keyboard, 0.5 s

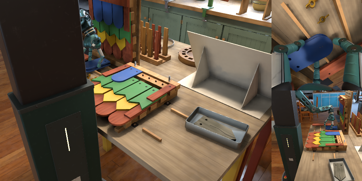R -240 588 1228, -13 98 -12, -95 -9 31, 90, tips 0 -48 153, 51 30 153, -45 26 152. Base. Camera 633, 1 53 85, 100 -1 0

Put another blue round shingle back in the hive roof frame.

> r20 x15
